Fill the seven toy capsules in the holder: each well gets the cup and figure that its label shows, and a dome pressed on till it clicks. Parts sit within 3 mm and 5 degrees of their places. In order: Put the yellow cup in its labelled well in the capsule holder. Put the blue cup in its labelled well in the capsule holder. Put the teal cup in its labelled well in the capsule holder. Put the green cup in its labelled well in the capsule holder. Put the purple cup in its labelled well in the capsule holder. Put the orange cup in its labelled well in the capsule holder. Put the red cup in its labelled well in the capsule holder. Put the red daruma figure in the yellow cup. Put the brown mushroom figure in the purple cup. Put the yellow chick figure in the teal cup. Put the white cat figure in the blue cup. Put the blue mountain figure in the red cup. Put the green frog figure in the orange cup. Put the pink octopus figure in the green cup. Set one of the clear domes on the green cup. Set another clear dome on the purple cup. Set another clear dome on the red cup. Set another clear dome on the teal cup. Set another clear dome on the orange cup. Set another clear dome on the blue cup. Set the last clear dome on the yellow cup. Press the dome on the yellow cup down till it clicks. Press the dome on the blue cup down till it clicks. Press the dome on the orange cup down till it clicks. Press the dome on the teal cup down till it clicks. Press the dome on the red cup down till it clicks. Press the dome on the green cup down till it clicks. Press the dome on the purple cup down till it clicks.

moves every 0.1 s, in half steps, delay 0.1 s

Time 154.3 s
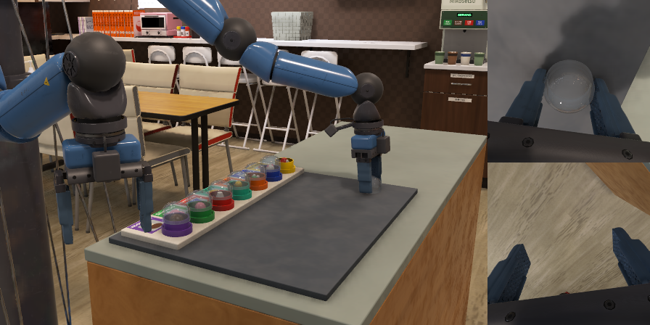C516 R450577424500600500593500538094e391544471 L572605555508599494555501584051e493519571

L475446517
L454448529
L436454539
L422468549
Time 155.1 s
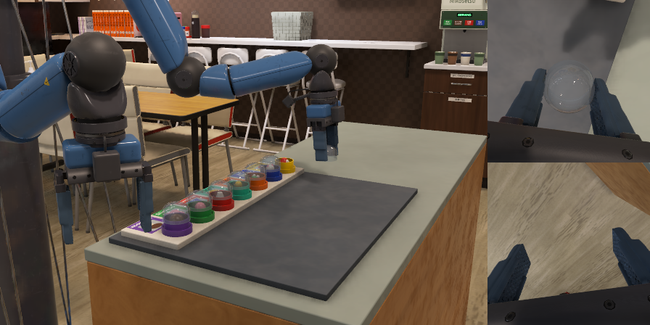C516 R450577424500600500593500538094e391544471 L545590572509599494555500584051e463542579

L407504557
L417510550
L435512541
L465508522
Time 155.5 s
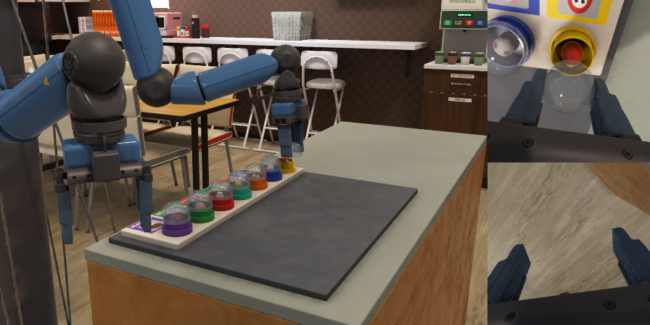C516 R450577424500600500593500538094e391544471 L526591584509599494555501584051e444548582

L489504507
hold
hold
L500506500
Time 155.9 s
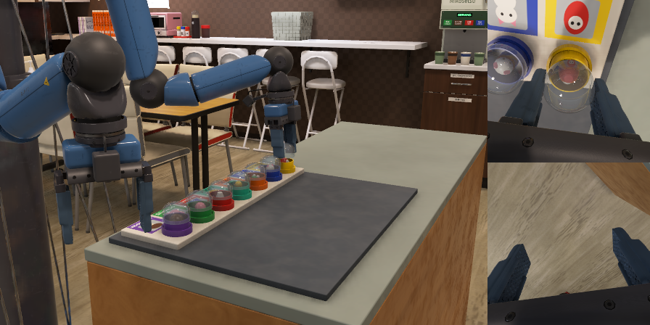C516 R450577424500600500593500538094e391544471 L523592586508599494555501584051e440549583

L498514499
L498518499
L500518500
L500512500
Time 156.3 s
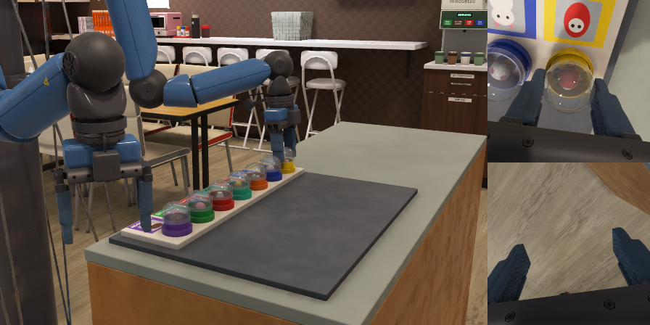C516 R450577424500600500593500538094e391544471 L523595586508599494555501584051e440549583

hold
hold
L500504500500500500512
hold
hold
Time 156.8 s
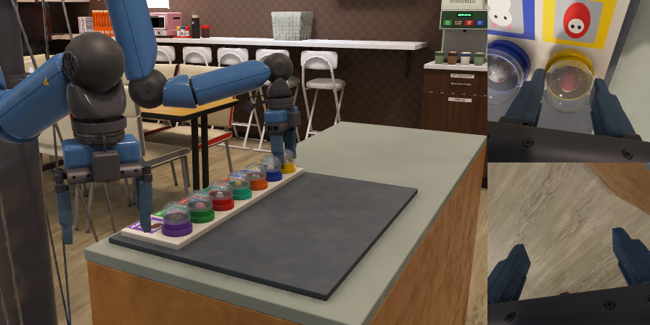C516 R450577424500600500593500538094e391544471 L523596586509599494555500584052e439549583

hold
hold
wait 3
L500498500
hold
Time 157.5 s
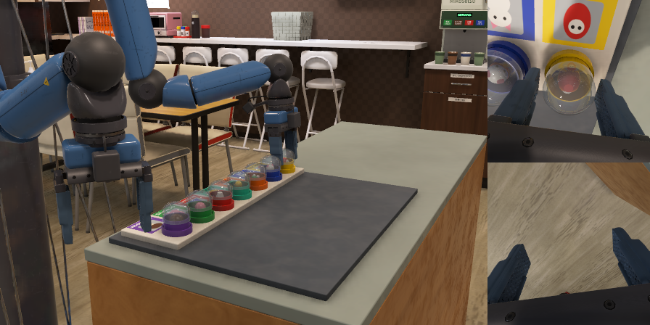C516 R450577424500600500593500538094e391544471 L523597586509599494555500584063e439549583

hold
L498482499
L498464499
L499456502503502503500
L499458502506502506460
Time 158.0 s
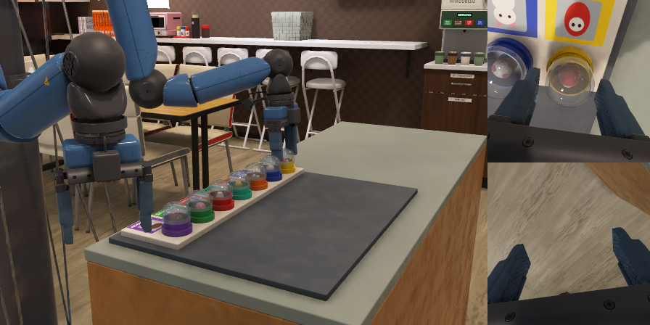C516 R450577424500600500593500538094e391544471 L523593585509599494555500584063e440549583

L497474501508500509460
L499492502505500510460
L500500500504500508460
L500502500501500503460
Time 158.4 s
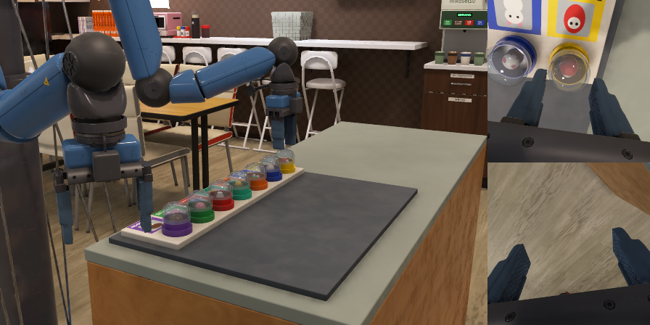C516 R450577424500600500593500538094e391544471 L523587586503600498556500583042e444548582

L500502500500500500472
L497502501
hold
L500502500
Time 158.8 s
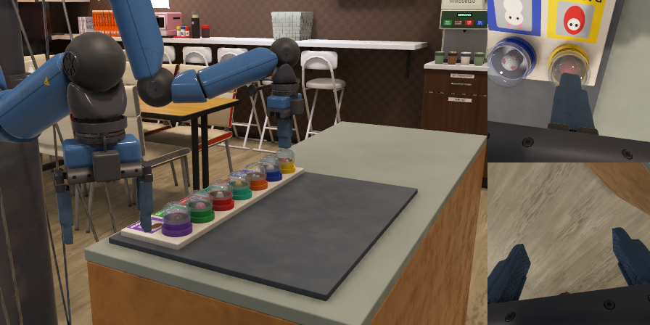C516 R450577424500600500593500538094e391544471 L523587586501600499556500583000e445548582

hold
L500502500
L500504500
L500506500
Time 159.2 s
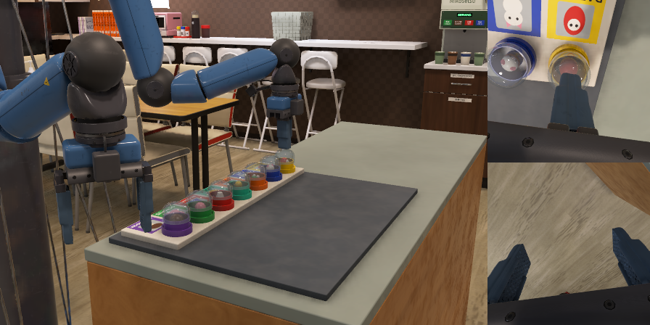C516 R450577424500600500593500538094e391544471 L523588586501600499556500583000e444548582

hold
hold
L500510500
L500516500
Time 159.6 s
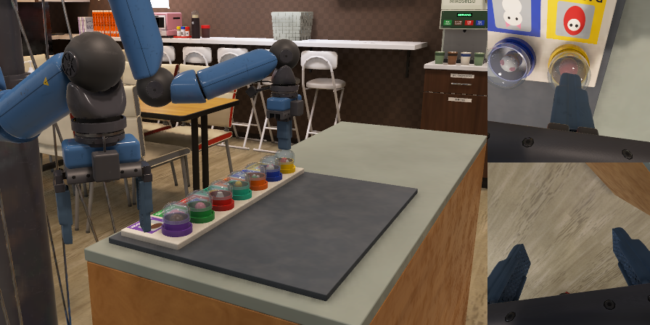C516 R450577424500600500593500538094e391544471 L523588586502600499556500583000e444548582

L498522499
L498526499
hold
L499526502
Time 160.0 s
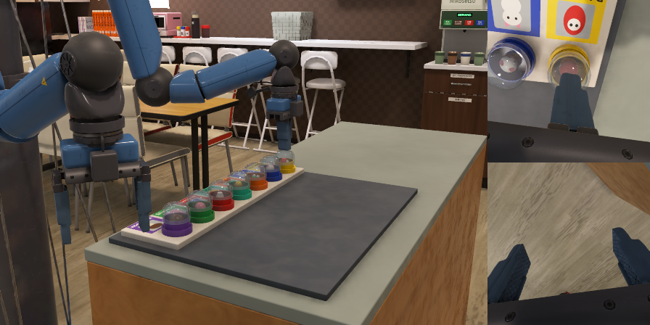C516 R450577424500600500593500538094e391544471 L523589586503600499556499583000e444548582

hold
hold
L498510499
L497494497
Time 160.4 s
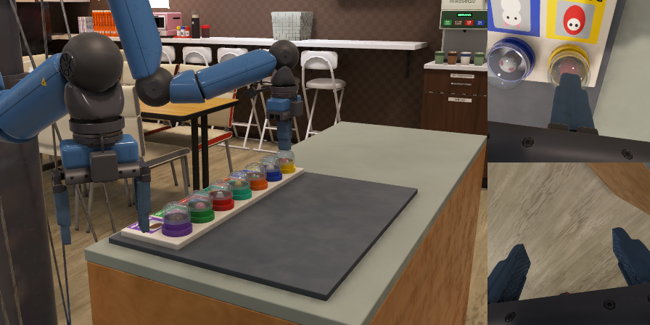C516 R450577424500600500593500538094e391544471 L523589586503600499556499583000e444548582

L491486484
R500498500 L478484465
L466490446
L459498435
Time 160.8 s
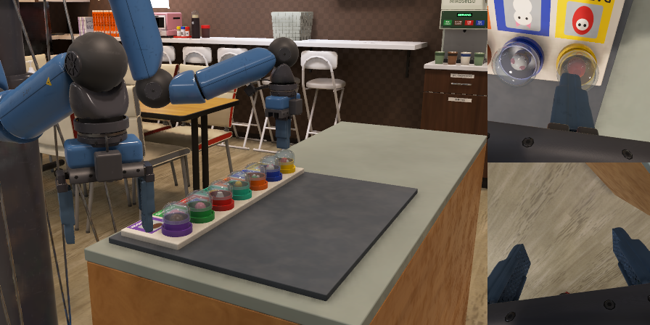C516 R451577424500600500593500538094e391544471 L521587582501600499556500583000e442548582

L464506443
L476514460
L489520482
L498520495
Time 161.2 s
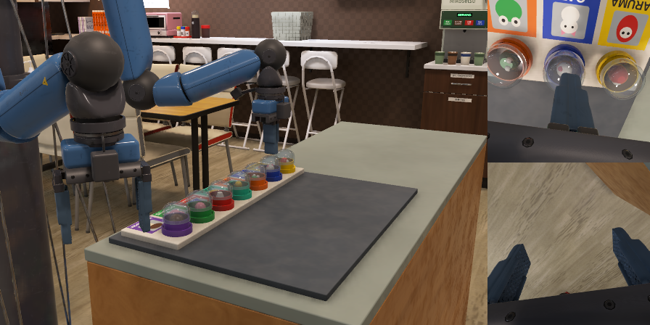C516 R450577424500600500593500538094e391544471 L513588570502600500556499583000e436549580

L500522500
L499526502
hold
hold
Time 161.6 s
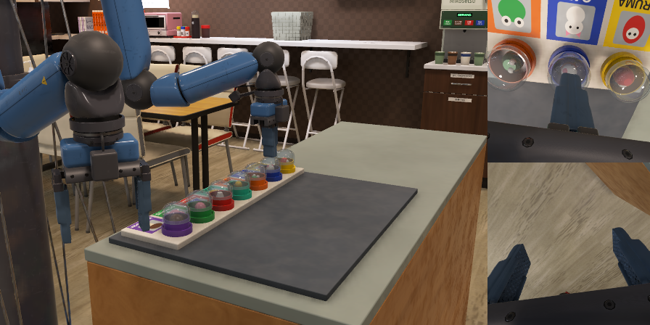C516 R449577424500600500593500538094e391544471 L513589569503600499556499583000e435549580

hold
hold
L500510500
L499494497
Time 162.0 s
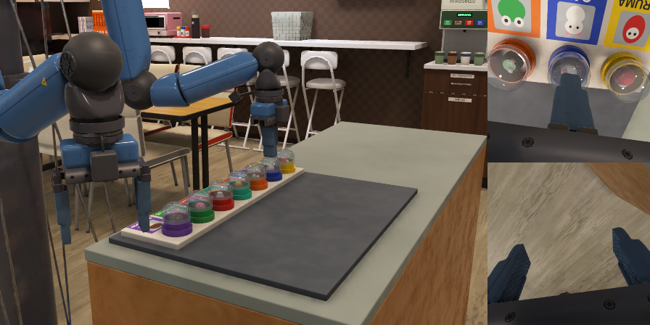C516 R450577424500600500593500538094e391544471 L513589569503600499556499583000e435549580

L491486484
L480484466
L467490447
L461498436
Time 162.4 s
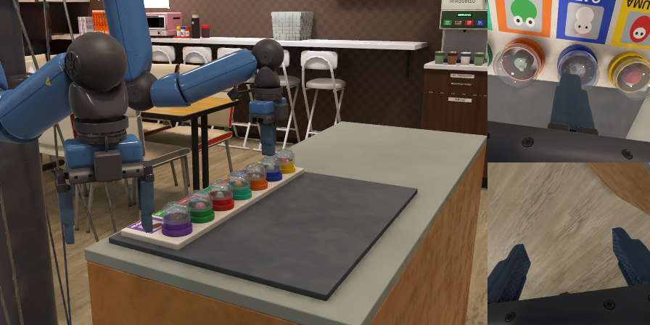C516 R451577424500600500593500538094e391544471 L511587565501600499556500583000e434550580

L466506444
L477514461
L489520482
L498522495
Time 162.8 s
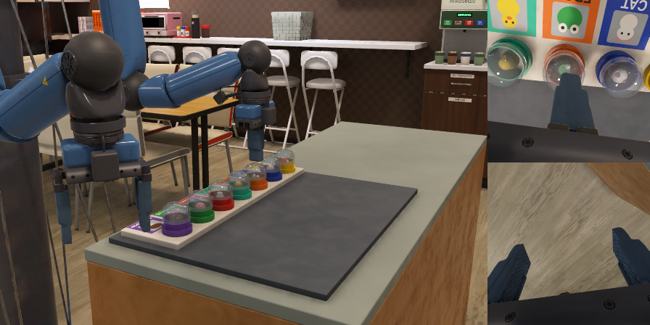C516 R450577424500600500593500538094e391544471 L504588554502600500556499583000e430550580

L500522500
L500526500
hold
hold
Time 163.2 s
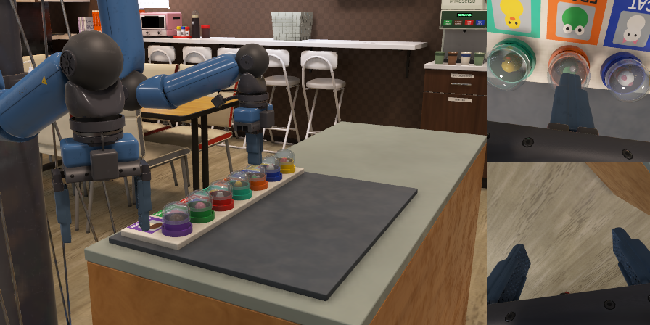C516 R449577424500600500593500538094e391544471 L503589553503600499555499583000e430550580

hold
hold
L499510502499500502500
L498494499
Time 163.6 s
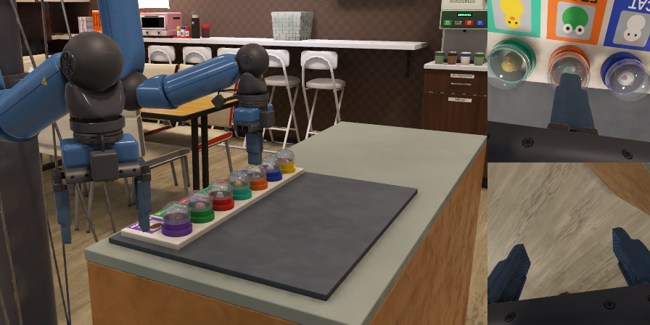C516 R450577424500600500593500538094e391544471 L503589553503600499555499583000e430550580

L491486484
L481484464
L467490447
L461498436
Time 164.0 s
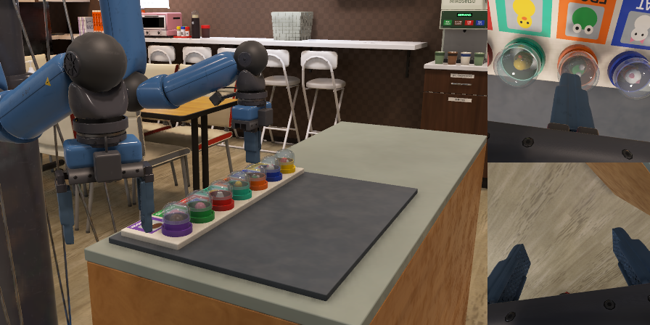C516 R451577424500600500593500538094e391544471 L501587549502600499555500583000e429550579

L466506444
L477514461
L489520482
L498522495
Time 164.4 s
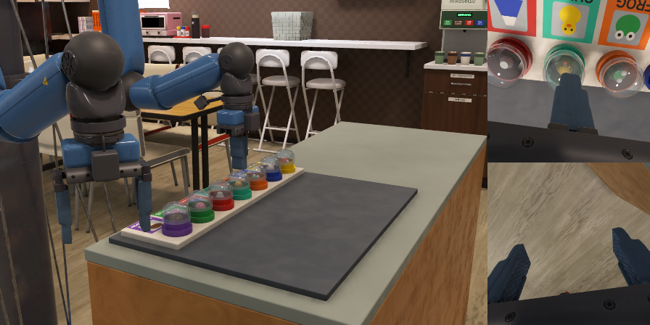C516 R450577424500600500593500538094e391544471 L494588537502600499555499583000e428550579

L499522502
L499526502
hold
hold
